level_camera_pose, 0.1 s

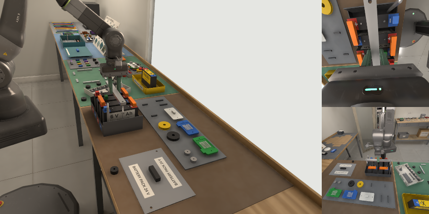R -172 434 925, 0 100 0, -90 0 -44, 23. Base. Camera 1433, 4 48 88, 100 -8 0
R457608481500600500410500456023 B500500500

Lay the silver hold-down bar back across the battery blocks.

R457609481500600500410500456000
